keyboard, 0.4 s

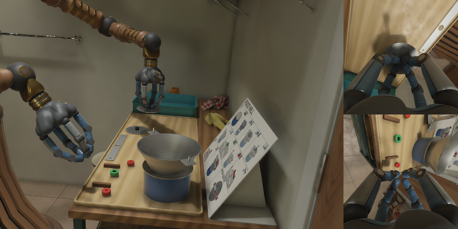R -243 402 808, 62 78 -4, 54 -47 -70, 16, tips 0 -17 178, 18 0 179, 0 18 179, -17 1 179. L -81 380 1296, 0 100 0, -33 0 -94, 14, tips 0 18 178, 18 0 178, 0 -16 178, -16 0 178. Base. Camera 1337, 2 31 95, 100 -6 0

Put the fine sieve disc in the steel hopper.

L> d18 r24 s86 x14
